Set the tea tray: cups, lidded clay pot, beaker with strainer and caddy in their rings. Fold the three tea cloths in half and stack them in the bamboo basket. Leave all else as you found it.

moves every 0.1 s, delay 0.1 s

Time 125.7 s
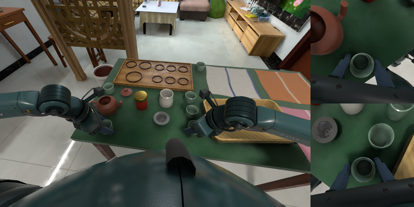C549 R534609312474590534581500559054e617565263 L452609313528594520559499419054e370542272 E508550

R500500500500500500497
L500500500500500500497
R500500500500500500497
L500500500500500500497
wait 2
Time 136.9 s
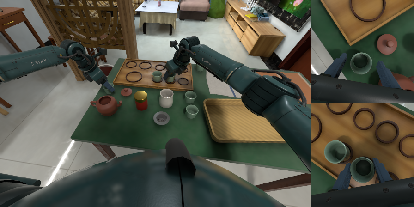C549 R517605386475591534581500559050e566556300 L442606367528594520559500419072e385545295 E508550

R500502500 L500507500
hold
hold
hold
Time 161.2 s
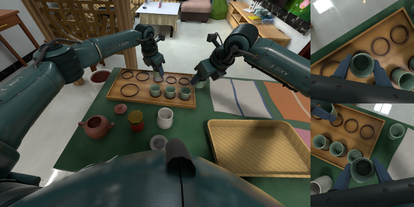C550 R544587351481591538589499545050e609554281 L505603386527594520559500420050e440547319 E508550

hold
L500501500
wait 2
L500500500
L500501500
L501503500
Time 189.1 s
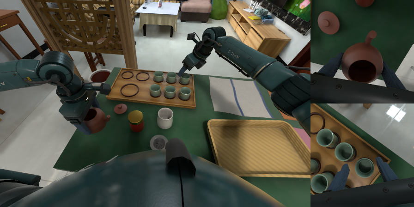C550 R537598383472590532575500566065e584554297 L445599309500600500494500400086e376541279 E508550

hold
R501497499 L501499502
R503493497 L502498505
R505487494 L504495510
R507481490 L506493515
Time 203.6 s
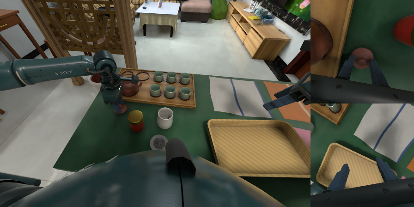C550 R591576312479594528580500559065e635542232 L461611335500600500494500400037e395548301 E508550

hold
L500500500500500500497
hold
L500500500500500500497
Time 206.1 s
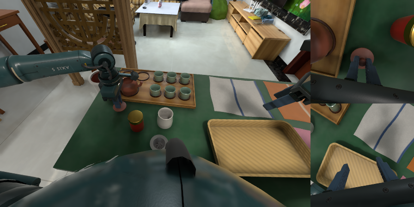C550 R591576312479594528580500559065e635542232 L461606335500600500494500400017e395546301 E508550

L500475500
L500476500
L501476500
L501476501
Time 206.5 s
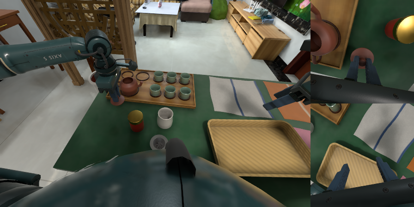C550 R590576312479594528580500559065e635542232 L461595335500600500494500400017e394543301 E508550

L502477505
L502479512
L504486520e512491509
L507494527e516494512
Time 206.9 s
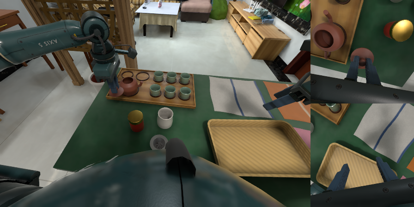C550 R590576312479594528580500559065e635542232 L462586338500600500494500400017e396539302 E508550

L508499530e517497512
L507501530
L507500531
L507500531
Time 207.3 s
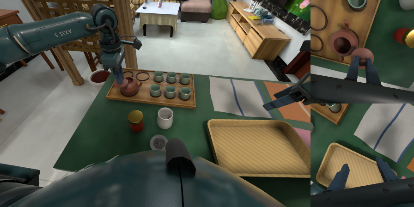C550 R590576312479594528580500559065e635542232 L465586352500600499494499400017e405537308 E508550

L507501529
L506502526
L504506519
L502509510
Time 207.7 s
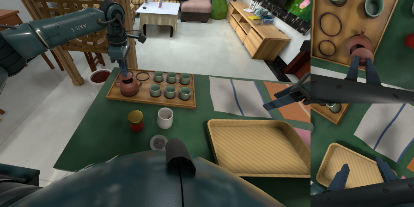C550 R591576312479594528580500559065e635542232 L468587363500600499494499400017e413538313 E508550

L501508504
L500505501
L500503500
hold
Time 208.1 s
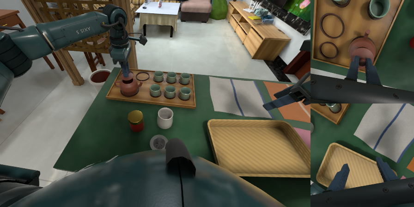C550 R591576312479594528580500559065e635542232 L468589364500600499494500400017e414539313 E508550

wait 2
L500500500
L500501500
L499504500
L499506500501500501500
L499506500
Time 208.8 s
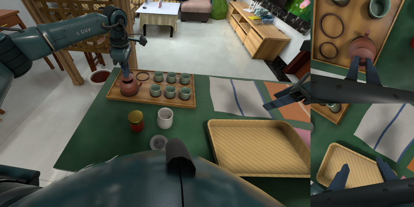C550 R591576312479594528580500559065e635542232 L468590364500600500494500400017e414539313 E508550

L500506500
L500506500
L500505500
L500504500
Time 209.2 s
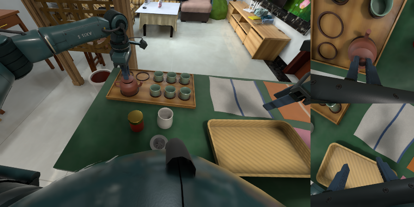C550 R590576312479594528580500559065e635542232 L468593364499600501494501400017e413540313 E508550

L500504500
L500503500
L500502500
hold
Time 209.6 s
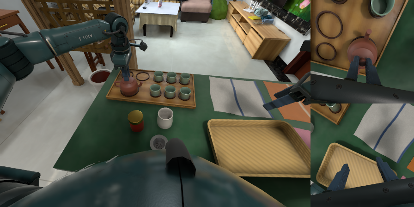C550 R591576312479594528580500559065e635542232 L468594364499600500494500400017e413541313 E508550

hold
hold
L500500500500500500518
hold
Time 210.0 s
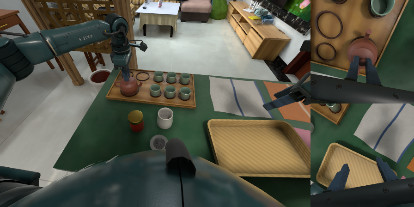C550 R591576312479594528580500559065e635542232 L468595364499600500494500400018e413541313 E508550

hold
hold
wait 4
L500497500500500500540
L500494500500500500540
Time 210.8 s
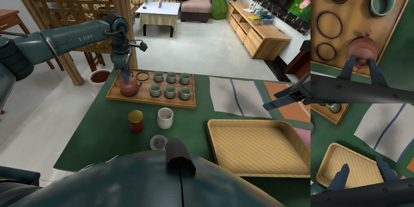C550 R590576312479594528580500559065e635542232 L468595364499600500494500400035e413541313 E508550

L500489500500500499540
L500485500500500499540
L502481499500499499532
L505479496500498499500
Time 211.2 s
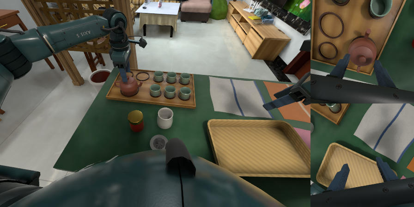C550 R590576312479594528580500559065e635542232 L468590364500600501494501400063e413539313 E508550

L513483487500494497500
L520491478501489496500
L525497473502487495500
L527500471502486494500
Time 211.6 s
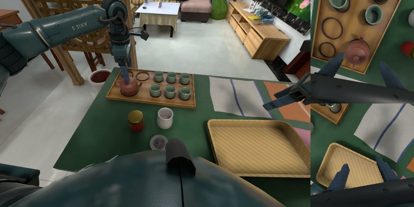C550 R590576312479594528580500559065e635542232 L473584359504600502503502400086e412537312 E508550

L528501470501486493500
L527501471501486493500
L527501471502486494500
L527500471502485494500
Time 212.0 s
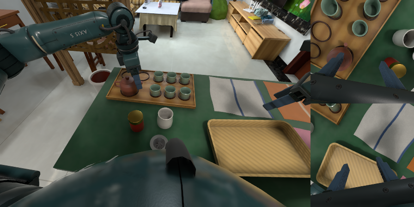C550 R591576312479594528580500559065e635542232 L484584347512599506523503403086e410539311 E508550

L527500471502486494500e505499502
L527501471501486493500e508499503
L527501471502486494500
L527501471502486494500
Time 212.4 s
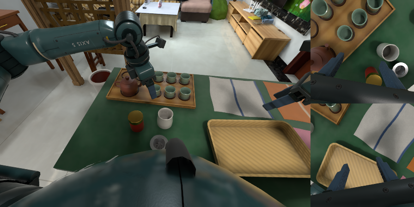C550 R590576312479594528580500559065e635542232 L496584335519597513543503410086e412539312 E508550

L527500472502486494500
L525502473501486494500
L520508478501489495500
L514515485501492496500
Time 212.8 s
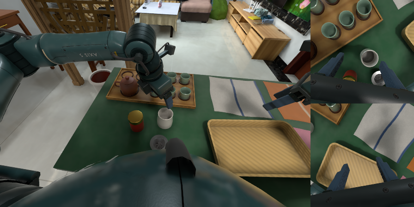C550 R591576312479594528580500559065e635542232 L507584323524595520561501421086e419540315 E508550

L506515493
L502512497
L500506500
hold
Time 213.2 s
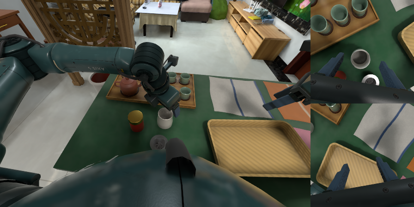C550 R590576312479594528580500559065e635542232 L511590319526594523566500425086e422543316 E508550

hold
hold
L500502500
L500506500
L500512500
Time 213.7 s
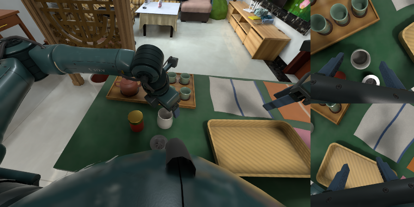C550 R590576312479594528580500559065e635542232 L511591319526594523566500425086e422544316 E508550

L500516500
L500520500
L500523500
L499525499500500501500
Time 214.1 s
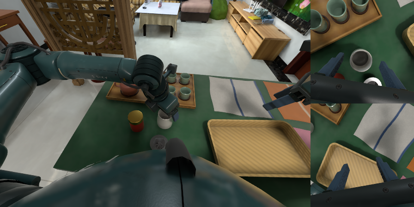C550 R591576312479594528580500559065e635542232 L511597319526594523566500425086e422547315 E508550

L500524499
L500521499
L500518500
L500513500e500505499
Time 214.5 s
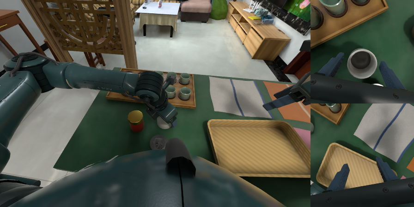C550 R591576312479594528580500559065e635542232 L511607319525594523566500425086e422553315 E508550

L500508500e500501500
L500504500
hold
hold
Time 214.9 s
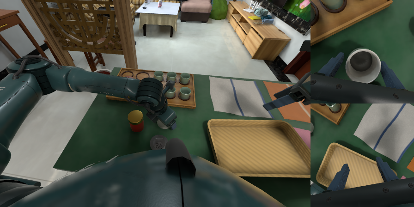C550 R591576312479594528580500559065e635542232 L511611319525594523566501425086e423554314 E508550

hold
L500500500499500500497
hold
L500500500500500500497
hold
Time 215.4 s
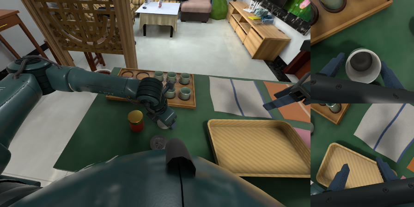C550 R591576312479594528580500559065e635542232 L511611319525594522566500425083e423554314 E508550

L500500500500500500497
hold
L500500500500500500497
hold
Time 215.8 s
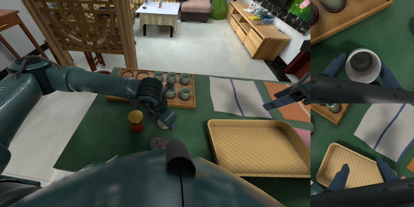C550 R590576312479594528580500559065e635542232 L511611319525594522566500425074e423554314 E508550

L500500500500500500497
hold
L500500500500500500497
hold
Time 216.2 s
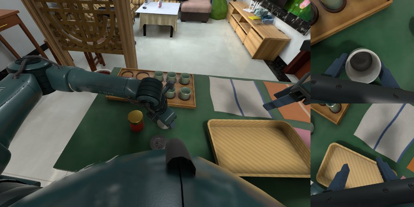C550 R590576312479594528580500559065e635542232 L511611319525594522566500425071e423554314 E508550

L500500500500500500497
hold
L500500500500500500497
hold
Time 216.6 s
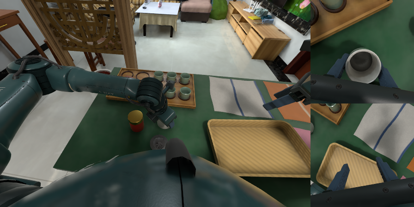C550 R590576312479594528580500559065e635542232 L511611319525594522566500425065e423554314 E508550

L500500500500500500497
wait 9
L500497500
L500494500
L500488500
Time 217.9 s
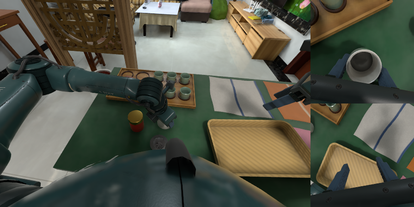C550 R591576312479594528580500559065e635542232 L511610319525594522566500425061e423554315 E508550

L500483500
L500479500
L500476500
L500475500
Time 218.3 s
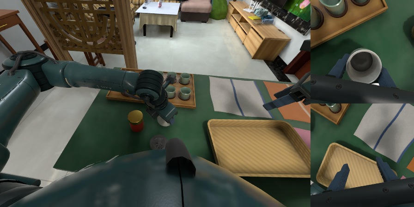C550 R591576312479594528580500559065e635542232 L511604318525594522566500425061e422551315 E508550

L500475501
L499476504500499500500
L497477509500498500500
L494482517500497500500
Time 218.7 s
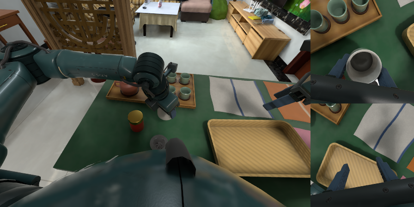C550 R591576312479594528580500559065e635542232 L511594319525594523567500425061e422545316 E508550

L492489525500496500500
L491495530501495499500
L491498532501495500500e493495498
L490499533500495500500
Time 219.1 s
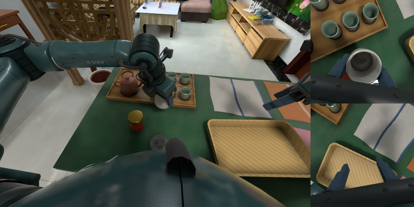C550 R591576312479594528580500559065e635542232 L508588329524594524571500429061e419543315 E508550

L490499533500495500500
L490500532500494500500
L490500532500494500500
L490500532501495500500
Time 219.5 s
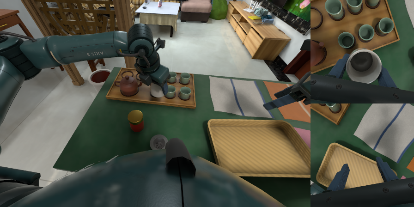C550 R590576312479594528580500559065e635542232 L503588342522594526576500435061e418542314 E508550

L489499532501495500500
L490499532500495500500
L490499533500494500500
L490500532501494500500
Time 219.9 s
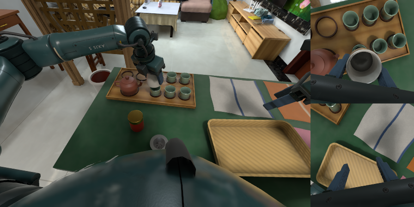C550 R590576312479594528580500559065e635542232 L499588356520594527581500441061e418542314 E508550

L490500532501495500500
L490500532501495500500
L490500532500495500500
L489501530500494500500
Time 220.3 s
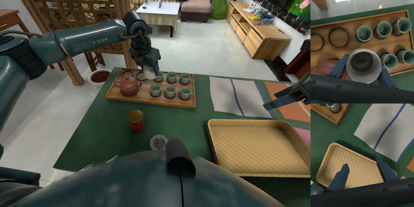C550 R591576312479594528580500559065e635542232 L494588371518594529585500448061e422542316 E508550

L489503527501494500500
L488506524501494500500
L488508521501494500500
L488509518500494500500
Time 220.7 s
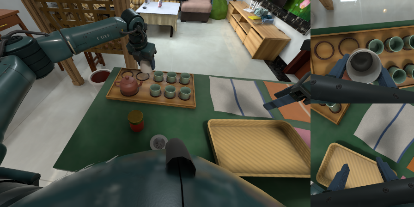C550 R590576312479594528580500559065e635542232 L490590381515594530589500455061e424543316 E508550

L488509517500495500500
L489510515501495500500
L490512513501495500500
L493514509
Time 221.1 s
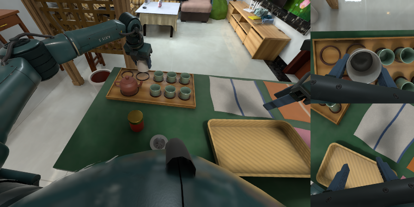C550 R590576312479594528580500559065e635542232 L485594389513594532592500462061e426544317 E508550

L496515506500498500500
L498515502
L499513500
L500509500
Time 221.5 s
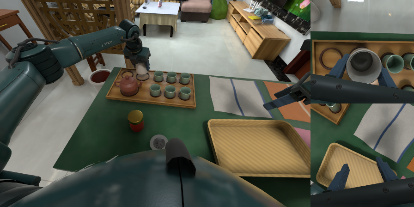C550 R591576312479594528580500559065e635542232 L483601391512594532594500465061e427548317 E508550

L500505500
hold
hold
hold
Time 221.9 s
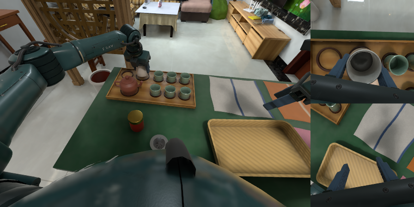C550 R590576312479594528580500559065e635542232 L483603391512594532594500465061e427548317 E508550

L500500500
L500501500
L500503500
L500504500
L500505500
